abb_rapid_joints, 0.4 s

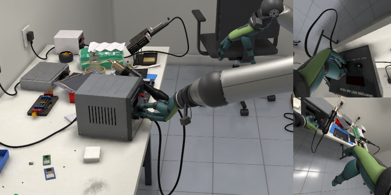R joints 40 30 -32 114 32 -95 32, 552 -159 200, 0 0 -100, 99 17 0, 96, tips 15 -12 123, 21 106 124, 4 106 125, -13 107 122, -28 104 102. L joints 71 21 -106 71 9 -50 -49, 743 145 78, 94 35 2, -17 40 90, 11, tips 15 -33 124, 24 -59 126, 6 -59 125, -10 -42 56, -22 -42 51. Camera -164 1314 852, 54 -71 -44, -80 -59 -3
T_ROB_R: MoveAbsJ [39.8,30.0,-32.0,113.6,31.7,-94.8,31.6], vmax, fine, tool0;
T_ROB_R: g_MoveTo 96.0;
T_ROB_R: Set_thumb [14.9,-12.0,123.1];
T_ROB_R: Set_index [21.1,105.6,124.2];
T_ROB_R: Set_middle [3.9,106.3,125.3];
T_ROB_R: Set_ring [-12.6,106.7,121.6];
T_ROB_R: Set_little [-28.2,104.3,102.2];
T_ROB_L: MoveAbsJ [71.2,21.1,-106.3,71.1,9.4,-50.1,-49.2], vmax, fine, tool0;
T_ROB_L: g_MoveTo 11.3;
T_ROB_L: Set_thumb [15.3,-32.8,124.0];
T_ROB_L: Set_index [24.4,-59.1,125.6];
T_ROB_L: Set_middle [6.3,-59.1,125.1];
T_ROB_L: Set_ring [-10.4,-42.1,56.0];
T_ROB_L: Set_little [-21.9,-41.7,50.8];

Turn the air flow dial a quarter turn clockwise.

T_ROB_L: MoveAbsJ [74.6,16.3,-110.9,67.3,21.6,-56.8,-65.7], vmax, fine, tool0;
T_ROB_L: g_MoveTo 0.0;
T_ROB_L: Set_thumb [17.0,-43.9,120.9];
T_ROB_L: Set_index [22.2,-51.2,123.3];
T_ROB_L: Set_middle [6.2,-54.0,122.6];
T_ROB_L: Set_ring [-10.4,-42.2,55.8];
T_ROB_L: Set_little [-21.4,-41.5,51.1];
